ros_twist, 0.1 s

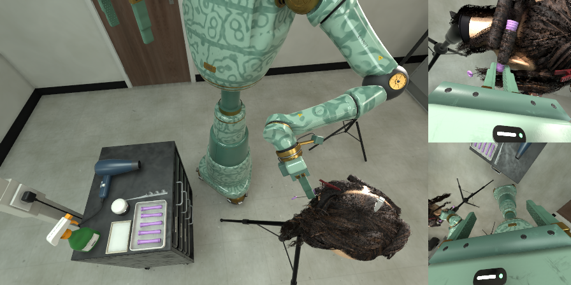R 410 29 1543, 0 0 -100, 0 -100 0, 110. L 297 513 1167, 22 77 -60, 70 30 64, 16. Camera 623 451 1744, -41 -39 -83, -64 76 -4

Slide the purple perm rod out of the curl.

right_twist: {linear: {x: 0.000, y: 0.000, z: 0.000}, angular: {x: 0.00, y: 0.00, z: 0.00}}
right_gripper: {position: 0.110}
left_twist: {linear: {x: 0.002, y: -0.005, z: -0.001}, angular: {x: 0.07, y: 0.17, z: -0.12}}
left_gripper: {position: 0.012}
